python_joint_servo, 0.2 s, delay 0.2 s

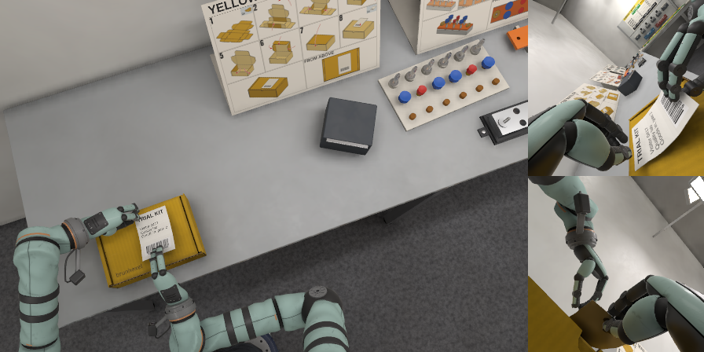R joints 38 25 -76 111 -38 -106 123, 448 -24 952, 94 0 -34, 34 0 94, 0, tips 12 35 103, 18 42 104, 3 44 105. L joints 44 13 -11 89 91 -90 -14, 535 8 961, 11 -38 -92, -26 88 -40, 4, tips 13 -31 104, 18 -47 105, 4 -47 105. Torso joints 260. Base. Camera 271 -212 1932, 26 -9 -96, -32 -95 0
right.servo_j([0.659, 0.442, -1.330, 1.943, -0.662, -1.852, 2.144])
right.gripper.move(0.000)
right.move_thumb(0.012, 0.035, 0.103)
right.move_index(0.018, 0.042, 0.104)
right.move_middle(0.003, 0.044, 0.105)
left.servo_j([0.769, 0.222, -0.191, 1.551, 1.591, -1.563, -0.247])
left.gripper.move(0.004)
left.move_thumb(0.013, -0.031, 0.104)
left.move_index(0.018, -0.047, 0.105)
left.move_middle(0.004, -0.047, 0.105)
torso.move(0.260)
base.move(0.000, 0.000, 0.000)

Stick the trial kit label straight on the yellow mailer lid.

right.servo_j([0.659, 0.440, -1.332, 1.943, -0.662, -1.852, 2.144])
right.move_thumb(0.016, 0.051, 0.097)
right.move_index(0.017, 0.031, 0.099)
right.move_middle(0.004, 0.037, 0.101)
left.servo_j([0.723, 0.211, -0.276, 1.531, 1.566, -1.325, -0.393])
